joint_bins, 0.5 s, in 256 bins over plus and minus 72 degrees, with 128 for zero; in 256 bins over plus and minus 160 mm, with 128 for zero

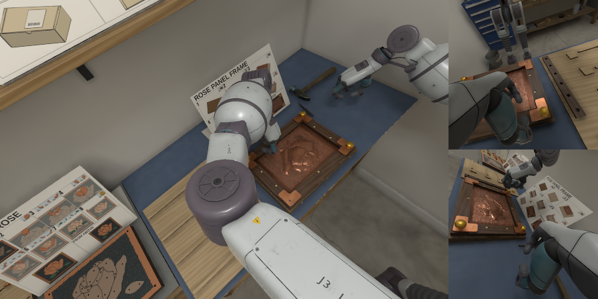R joints 33 32 -6 88 63 -86 -51, 682 -346 906, 1 0 -100, 53 85 1, 11, tips 24 36 133, 26 81 135, 8 54 93. L joints 86 17 -96 63 96 -95 -112, 711 81 904, 20 29 -93, 92 26 28, 20, tips 24 -30 133, 25 -86 135, 9 -54 92. Torso joints 557. Base. Camera 341 328 1607, 52 -16 -84, -52 -84 -16

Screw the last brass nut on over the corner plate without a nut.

128 128 128 128 128 128 128 24 128 128 128 128 128 128 128 128 128 129 133 129 140 115 152 193 43 128 128 128 128 128 128 128 128 128 127 128 128 128
